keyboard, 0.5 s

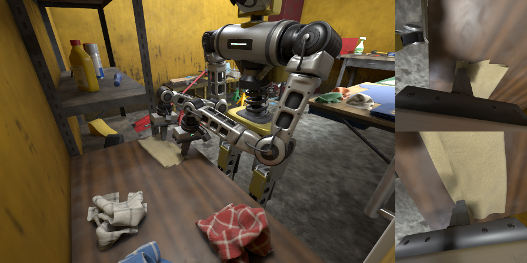R -170 433 773, -13 99 -2, -83 -12 -54, 0. L -64 432 645, -22 97 10, -82 -13 -55, 0. Base. Camera 1269, -1 46 89, 100 2 0

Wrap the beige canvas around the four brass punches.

R> d1 f4 w2 L> f5 w1
